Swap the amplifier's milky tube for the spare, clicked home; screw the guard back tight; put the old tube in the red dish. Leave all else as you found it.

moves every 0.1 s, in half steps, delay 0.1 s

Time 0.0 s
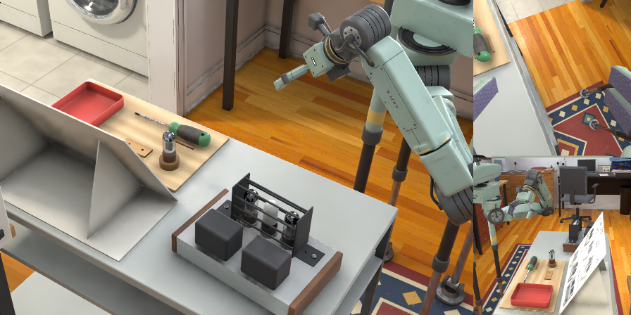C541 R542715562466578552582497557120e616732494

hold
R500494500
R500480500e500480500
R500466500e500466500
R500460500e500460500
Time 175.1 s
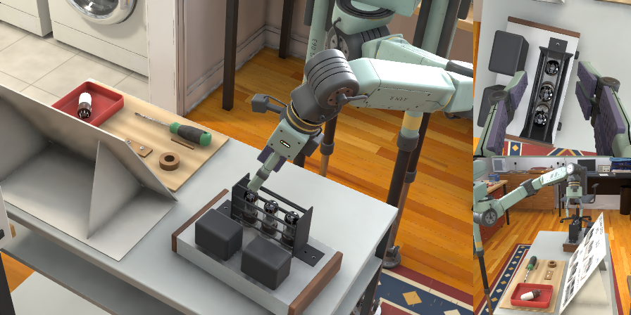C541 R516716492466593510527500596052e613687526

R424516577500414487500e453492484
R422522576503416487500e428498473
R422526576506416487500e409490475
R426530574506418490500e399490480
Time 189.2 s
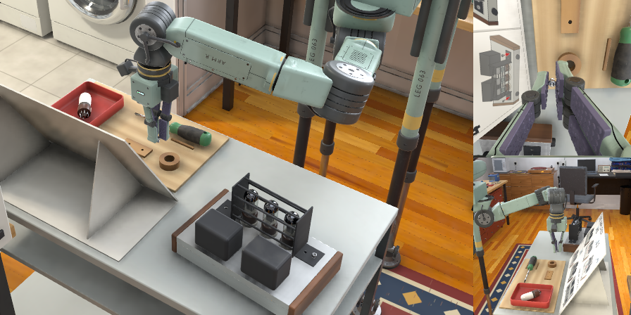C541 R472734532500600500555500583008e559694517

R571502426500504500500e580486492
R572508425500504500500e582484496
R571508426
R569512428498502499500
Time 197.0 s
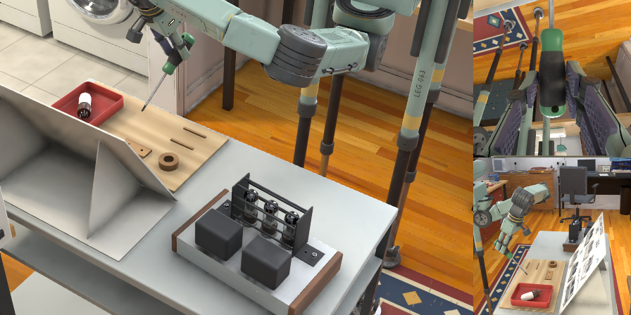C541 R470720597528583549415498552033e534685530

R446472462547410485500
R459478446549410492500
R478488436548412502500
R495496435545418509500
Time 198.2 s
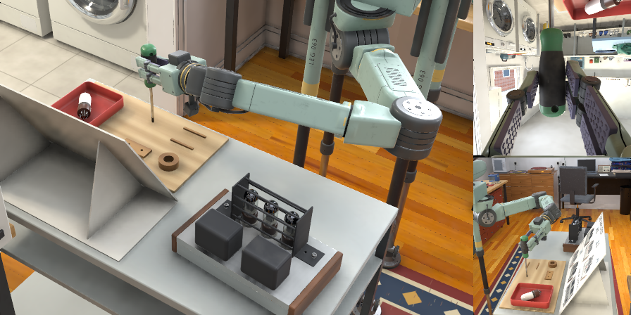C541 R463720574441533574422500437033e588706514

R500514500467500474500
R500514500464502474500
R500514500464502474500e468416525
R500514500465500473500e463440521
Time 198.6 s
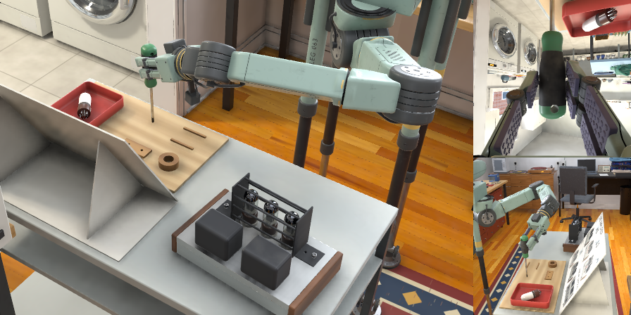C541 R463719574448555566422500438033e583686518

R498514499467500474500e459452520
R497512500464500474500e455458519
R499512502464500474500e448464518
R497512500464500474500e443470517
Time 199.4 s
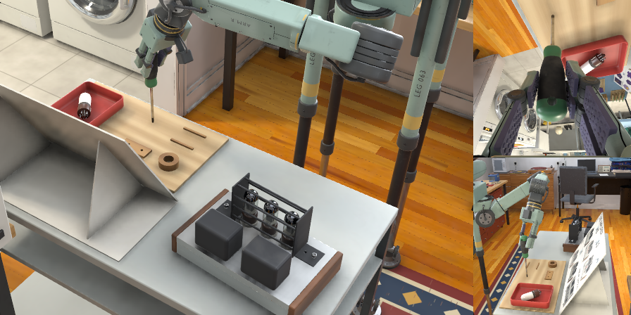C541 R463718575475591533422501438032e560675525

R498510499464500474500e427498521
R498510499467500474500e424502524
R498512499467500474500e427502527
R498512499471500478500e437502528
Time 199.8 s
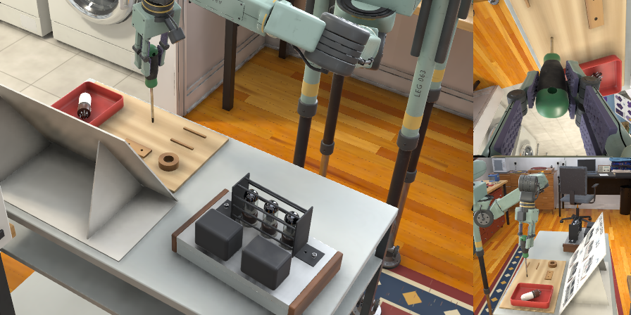C541 R463718575492599511422500437032e545675530

R498512499480500486500e460502519
hold
hold
R502490494
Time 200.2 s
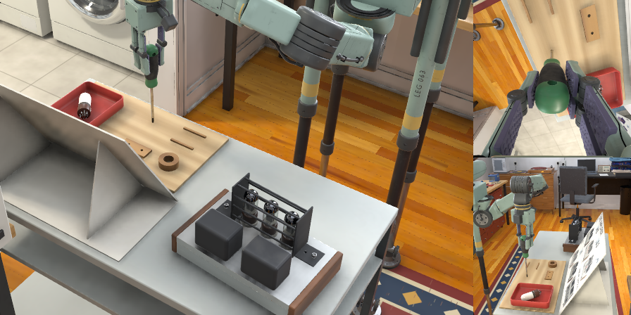C541 R462718575499600501422500437032e540675533

R508468488497498497500
R525446471498492499500
R544442451500486500500
R561454434500482500500
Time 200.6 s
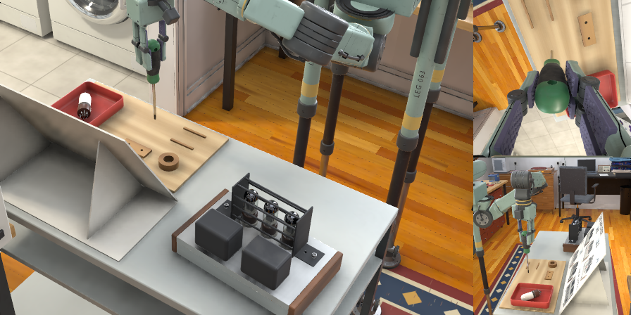C541 R468709569500600500426500433031e547671532

R570470428500480500500e580496474
R578478427498478499500e586502473
R582482428498478499500
R585484431500478497500
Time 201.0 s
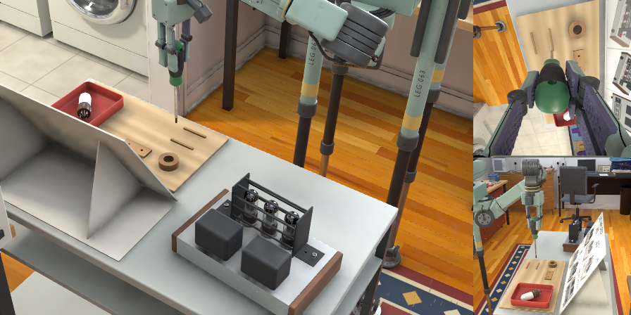C541 R482704556499600500436499423031e566670527

R586486434501478498500
R586488434501476498500e590512493
R586490434500478497500e585516496
R587490432498478499500e585514502
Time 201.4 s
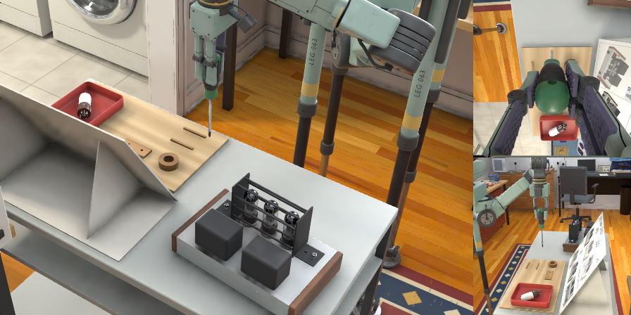C541 R500701541499600500450500413031e586672526

R588490433498476499500e584514506
R586492434501478498500e584500522
R585492428501478498500e584488535
R584492427498476499500e572496530
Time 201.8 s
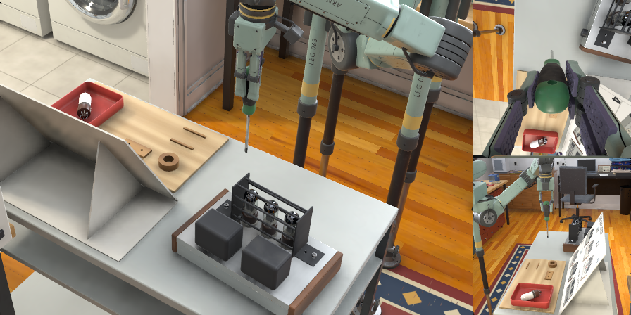C541 R521699524500600501468500405031e605673530

R581494427498476499500
R573496423498478499500
R570498418498478499500
R564500410500478500500
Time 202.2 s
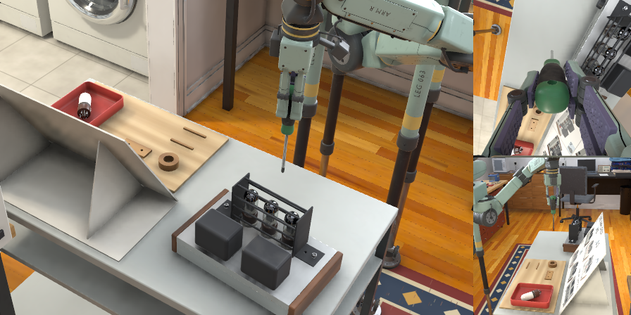C541 R536698510500600500483500402031e616675534

R552504405500478500500
R536510399498476499500e490512487
R523512396498476499500e474512478
R506516395498478499500
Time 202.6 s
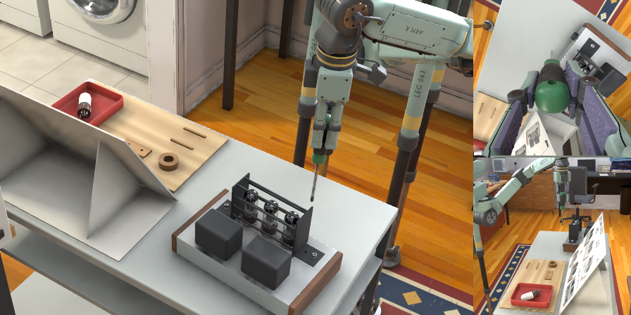C541 R547699489500600501500501400031e614677532

R494520400497480500500
R485518422496484499500
R484514447496488499500
R488508474
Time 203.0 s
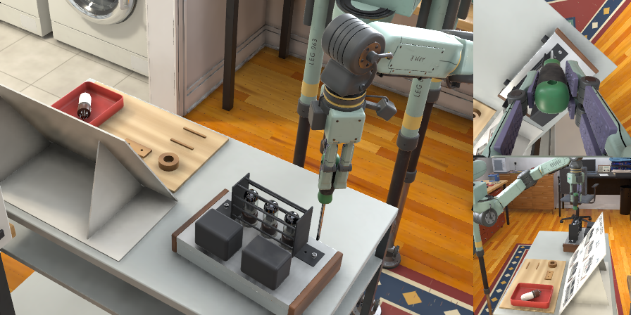C541 R546702470500600501514501401031e605678527

hold
hold
hold
hold
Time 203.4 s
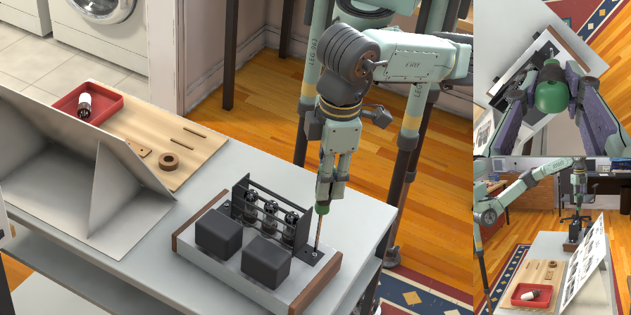C541 R545703468500600499515499401031e604678526

hold
R499504502502486501500
R500510503502472501500
R502514501500466500500
R500514500500476500500
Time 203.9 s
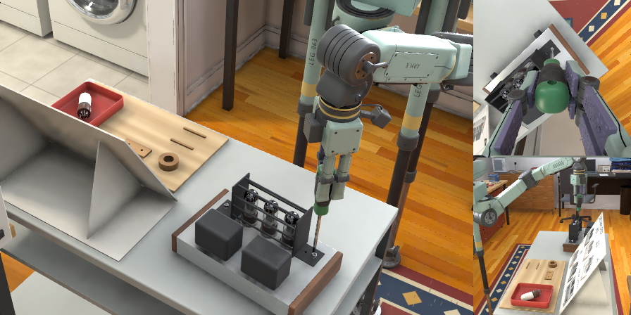C541 R545705469500600500528500404031e605679527

R497508500500528500500
R497506500500586500500
R498504499500614500500
R498504499502622501500
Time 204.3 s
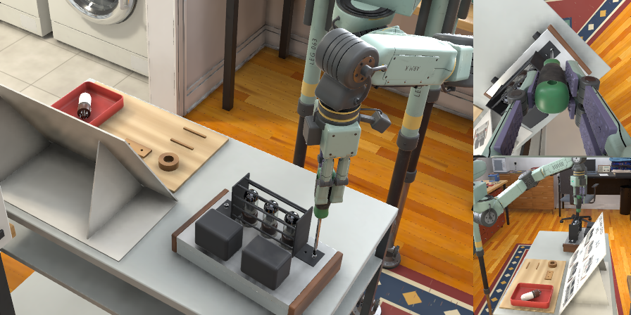C541 R545706469500600499494499400031e605681526

R498504499502620501500
R498504499502624501500e500506497
R497504500500624500500
R497504500500622500500
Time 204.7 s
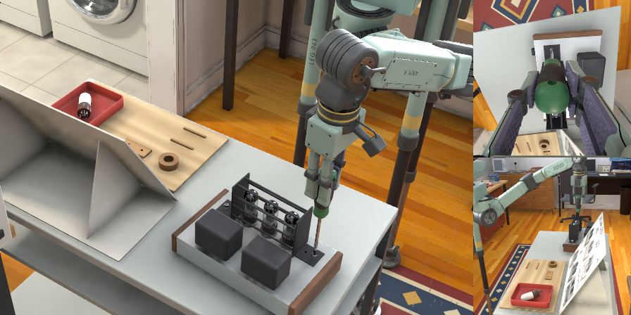C541 R545706469500600500419500441031e605682525

R497504500502622501500e502500501
R498504499502622501500
R497504500502622501500
R497504500502622501500e503498503
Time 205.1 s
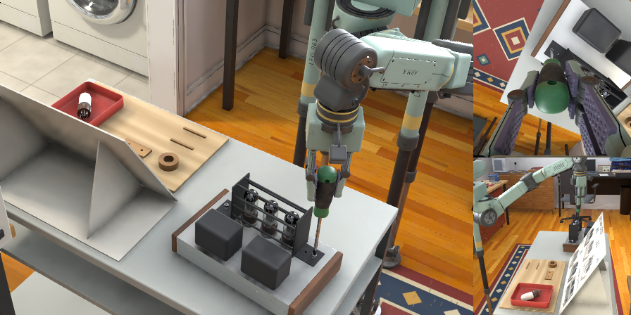C541 R545706469501600499407501537031e604683524

R499504502502622501500
R499504502502622501500
R500504500502620501500e504500501
R500504500502622501500
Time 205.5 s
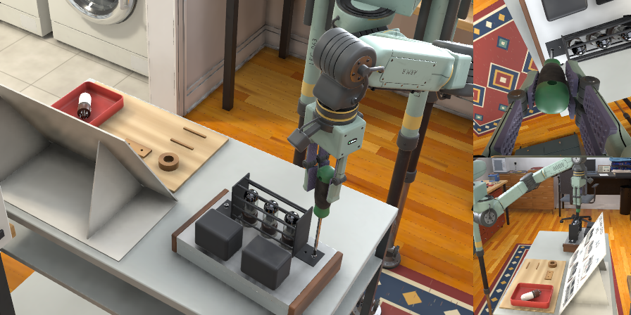C541 R544706469501600499460501592031e605682525

R499504502502622501500e503508497
R499502502503622500500e500508497
R500502500503620500500e502494504
R500502500502620501500
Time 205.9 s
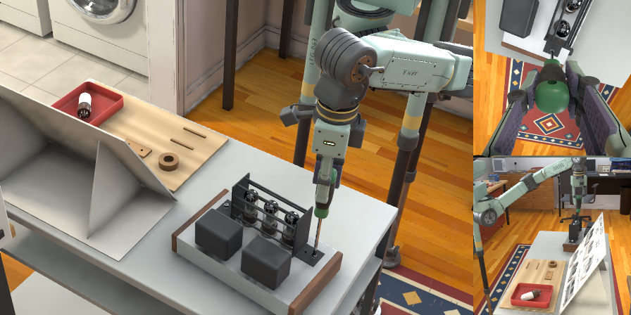C541 R545706469500600499557500582031e605682525

R502502501502618501500
R500502500500620500500e502498501
R500502500500622500500
R500502500500620500500
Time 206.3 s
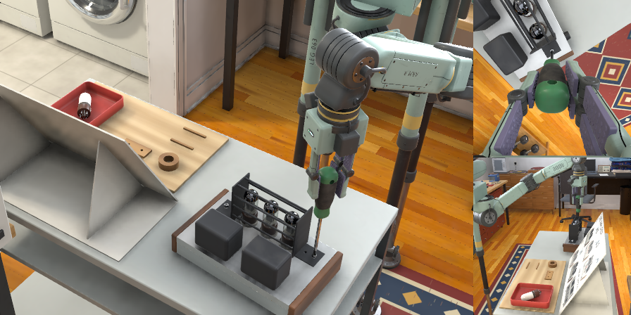C541 R545706469500600500600500507031e605683525

R498502499500618500500
R500502497502612501500
R500502500502570501500e501504498
hold
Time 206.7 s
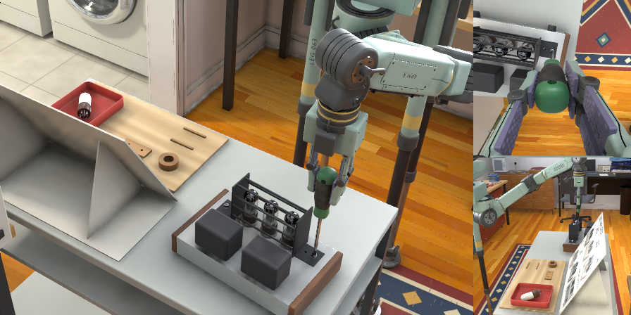C541 R545706469500600500580500440031e605685523

hold
R498502499
R498502499502500501500
hold
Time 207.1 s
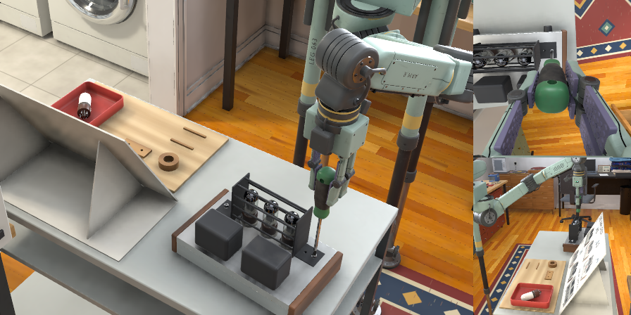C541 R545706469501600500577499436031e605685523

hold
R500496500
R499492502499492502500
R499490502499450502500
R499494502502406501500
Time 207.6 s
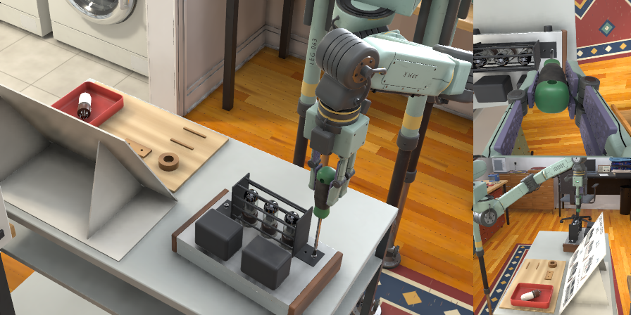C541 R545705469500600499581500442031e605684524

R500498500502388501500
R500500500500382500500
R500500500500384500500e502476513
R499498502500382500500
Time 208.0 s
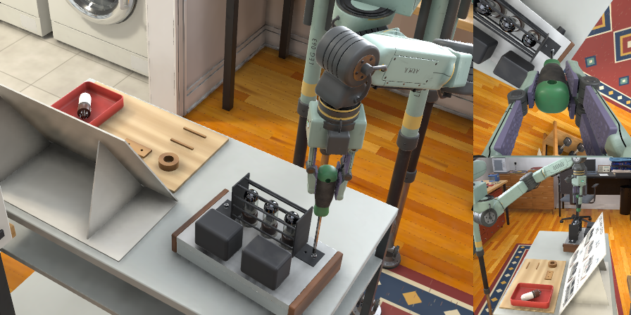C541 R545705469500600500595500532031e605680526

R498498499500382500500
R498500499500384500500
R498500499499384502500
R500498500499382502500
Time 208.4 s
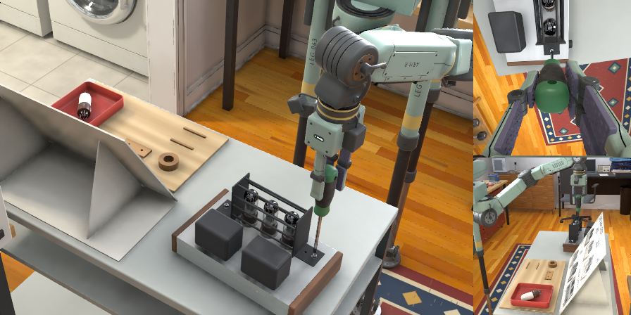C541 R544705469500600500546500589031e605675528

R500498500500382500500
R500498500500382500500e496490505
R498500499500380500500
R501500498500382500500e500500500
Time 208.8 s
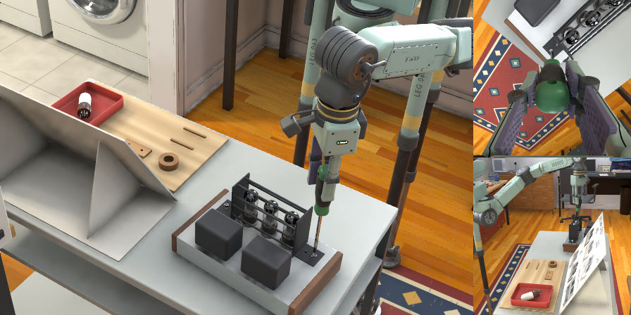C541 R544705469500600500460500592031e604672530

R501498498500384500500e501504498
R500500500500384500500
R500500500500384500500e500500500
R500500500500380500500
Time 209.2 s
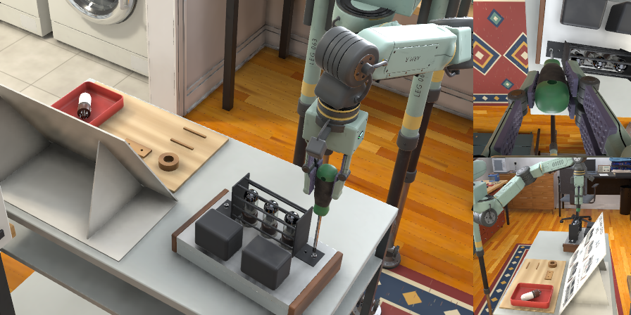C541 R544704469500600500402500517031e604672530

R501500498500382500500e501504498
R503498500500382500500
R502500501500384500500e502500501
R502500501500390500500e501506498
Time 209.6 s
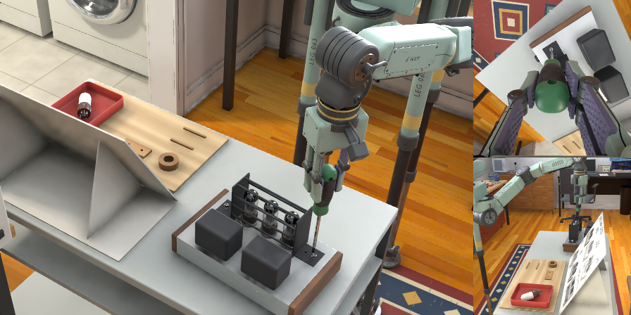C541 R545705469500600500424500434031e604672530

R500500500500432500500
R501500498500474500500
hold
hold
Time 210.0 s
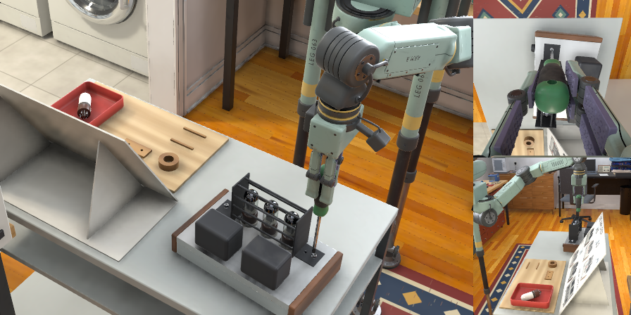C541 R545705469500600500448500415031e604672530

R501506498
R503512500500508500500
R501510498500548500500
R498506499500594500500
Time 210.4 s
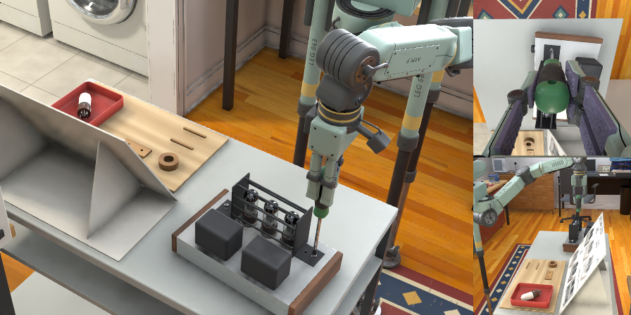C541 R545706468500600499436500423031e605673530

R498504499500616500500
R498504499502618501500
R498504499502620501500
R497504500500620500500
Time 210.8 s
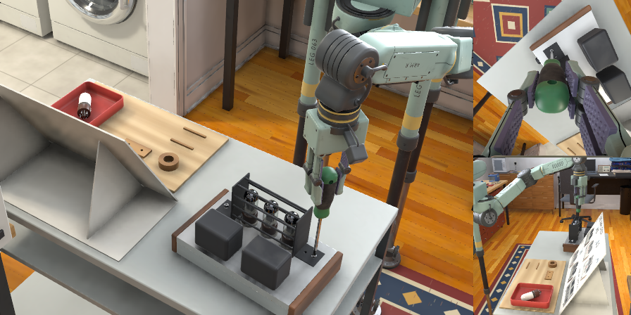C541 R545706468500600500401500488031e605678527

R496504502500620500500
R497504500501620498500
R497504500503622500500
R499504502502618501500
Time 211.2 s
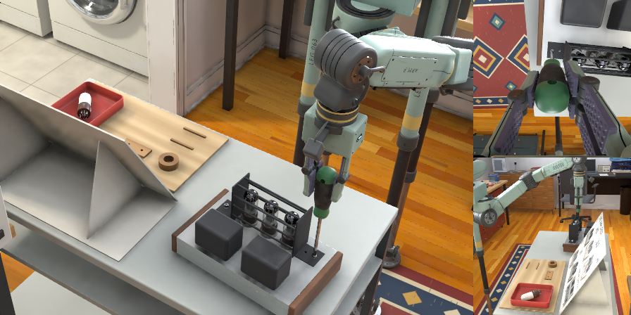C541 R544706468501600499429501570031e604682525

R500504503502618501500e506502500
R500504503502618501500
R500504503503620500500
R499504502501620498500e500498503
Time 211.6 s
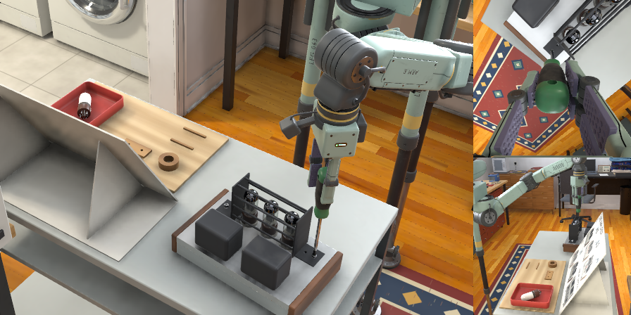C541 R544706469500600499519501598031e605683524

R502504501503622500500
R502504501503620500500
R502504501501622498500e503496503
R502504501501618498500
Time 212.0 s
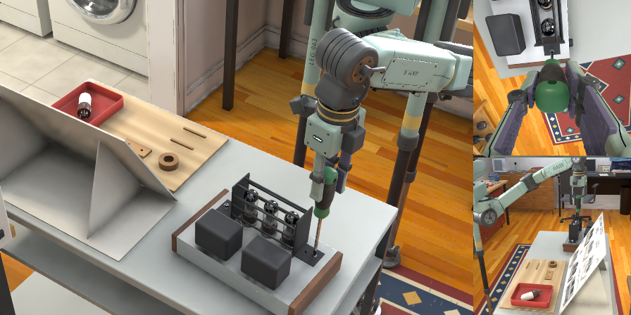C541 R545706469500600499583500556031e605683525

R503504500502620501500
R501502498503618500500
R501502498501618498500
R500502500500608500500e500506497
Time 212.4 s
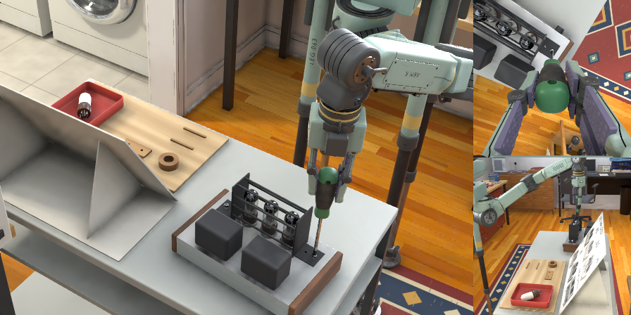C541 R545706469500600500596500471031e605685523

R501502498500570500500
R500502500500526500500
R500502500
hold
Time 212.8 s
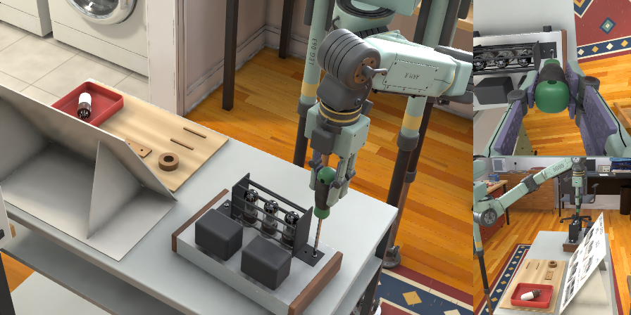C541 R545706469500600499575500434031e605685523

hold
R500496500
R500492500500492500500
R499490502500450500500
R499494502500406500500e499478510
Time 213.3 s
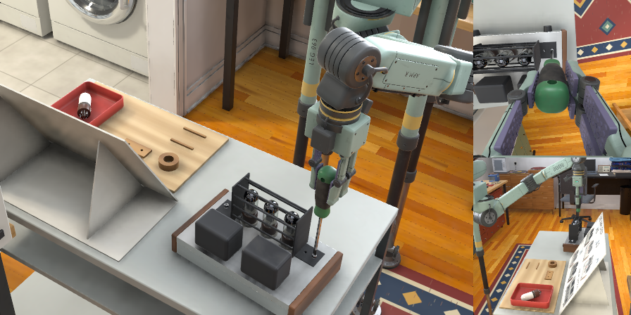C541 R545705469500600500584500446031e605684524

R499498502500386500500
R497500500502384501500
R497500500502380501500
R498500499500380500500
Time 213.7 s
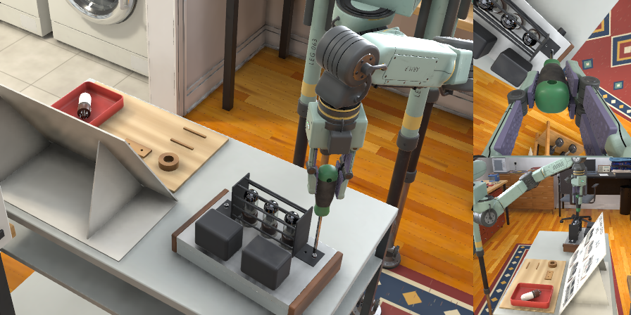C541 R545705469500600501596500529031e605680526

R498498499499382502500
R498498499499384502500
R498498499500382500500
R498500499500380500500
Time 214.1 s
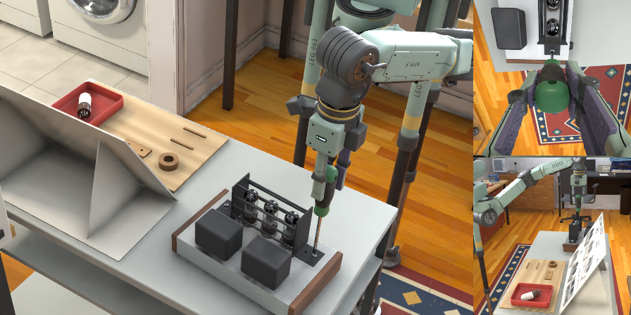C541 R545705469500600500538500593031e605676528

R498500499500384500500
R500498500500382500500
R500498497500384500500e499492504
R501500498500384500500e500500500
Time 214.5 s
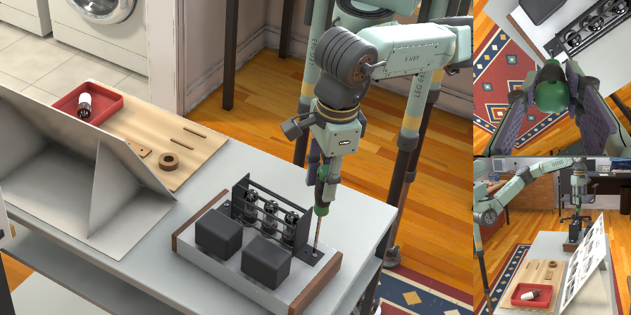C541 R544705469500600500443500582031e604672530

R501502498500382500500e501504498
R503500497500384500500
R501498498500384500500e500502500
R503498500500382500500
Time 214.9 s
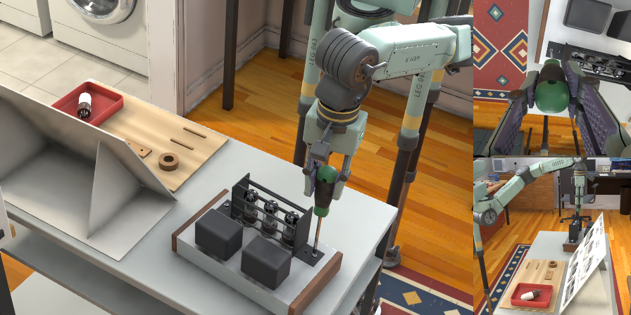C541 R545705468500600500402500519031e604672530

R503500500500384500500e503504497
R503498500500382500500e504504498
R502500501500382500500e503502500
R502502501500388500500e502502501
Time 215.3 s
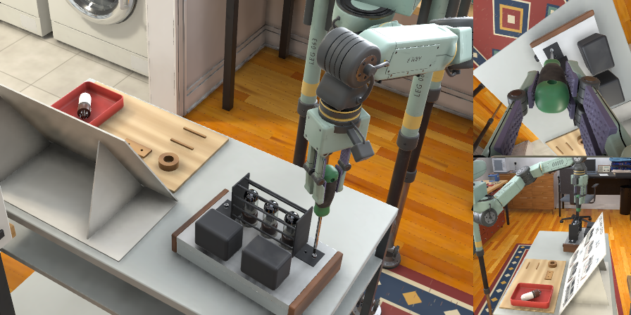C541 R545705468500600500422500437031e605672530

R502506501500430500500
R500512500500484500500
R498510499500544500500
R498504499500592500500
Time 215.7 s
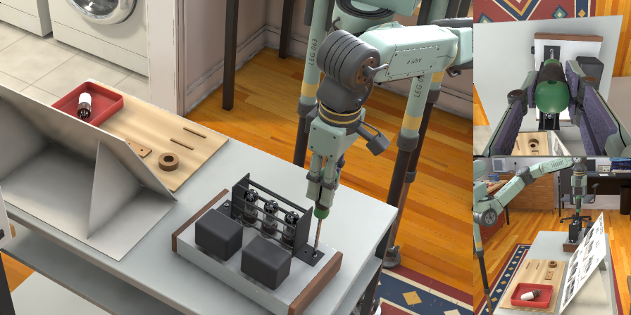C541 R545706468500600500434500425031e605674530

R498504499500614500500
R498504499502622501500
R497504500502620501500
R497504500500620500500
